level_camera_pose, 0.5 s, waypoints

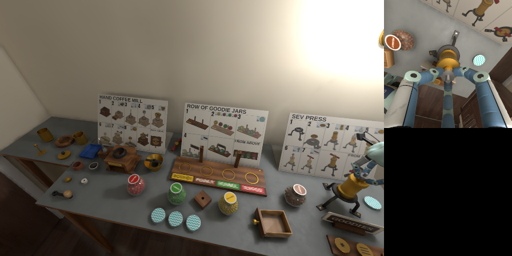R 625 507 341, -1 100 -1, 96 0 -29, 21, tips 0 -19 146, 16 10 146, -15 9 146. Base. Camera 707, 0 64 77, 100 0 0
R656627335499600499596500471021t500500500i500500500m500500500 B500500500

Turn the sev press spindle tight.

R656627335500600499534499406006t500520490i475485484m525486483
